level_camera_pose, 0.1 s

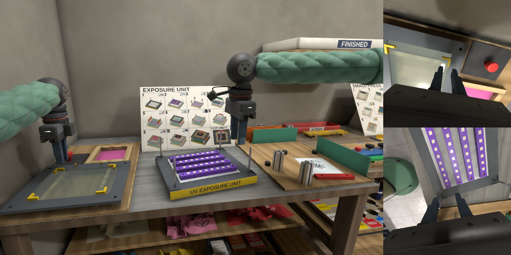R 143 212 614, 0 100 0, -25 0 97, 40. L -412 279 609, -1 100 0, -17 0 99, 20. Base. Camera 353, 0 28 96, 100 0 0
R536553404500600500475500597040 L397570402499600500483500599020 B500500500

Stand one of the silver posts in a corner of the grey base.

R551553408500600500481500598040
